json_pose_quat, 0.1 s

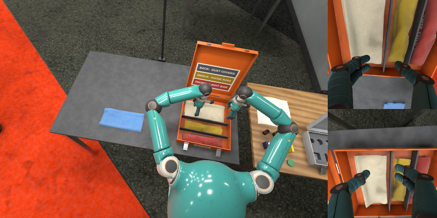R 519 -119 144, 0 -1 -100, -100 0 0, 56, tips 0 -37 145, 12 36 147, -12 36 146. L 505 95 134, -1 -1 -100, -100 0 1, 55, tips 0 37 145, 12 -36 147, -12 -36 147. Base. Camera -45 277 1124, 46 3 -89, 15 -99 5
{"right": {"position": [0.519, -0.119, 0.144], "rotation": [0.004, 0.707, -0.707, 0.002], "gripper": 0.056, "thumb": [0.000, -0.037, 0.145], "index": [0.012, 0.036, 0.147], "middle": [-0.012, 0.036, 0.146]}, "left": {"position": [0.505, 0.095, 0.134], "rotation": [0.008, 0.708, -0.706, -0.002], "gripper": 0.055, "thumb": [0.000, 0.037, 0.145], "index": [0.012, -0.036, 0.147], "middle": [-0.012, -0.036, 0.147]}, "base": [0.000, 0.000, 0.000]}

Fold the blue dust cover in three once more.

{"right": {"position": [0.522, -0.107, 0.140], "rotation": [0.002, 0.709, -0.705, 0.000], "index": [0.012, 0.036, 0.146]}, "left": {"position": [0.516, 0.107, 0.139], "rotation": [0.007, 0.711, -0.703, 0.002], "gripper": 0.056}}
